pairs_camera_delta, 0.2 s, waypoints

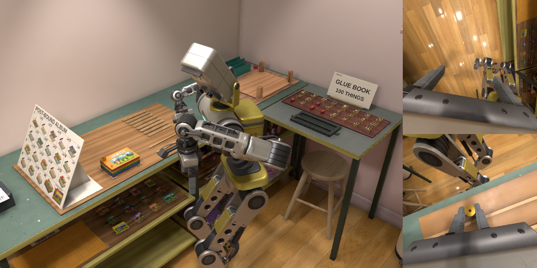R -66 -1 2129, 29 95 12, -82 31 -47, 23. L -44 152 1358, 1 84 54, -25 -52 82, 110. Base. Camera 1185, -1 -84 -54

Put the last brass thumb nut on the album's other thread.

R: position x=-33 y=+5 z=-30 rotation rx=-0.1 ry=+0.0 rz=-0.1 grip=-5 | L: position x=-1 y=+0 z=+0 | base forward=+0 left=+0 turn_left=+0.0
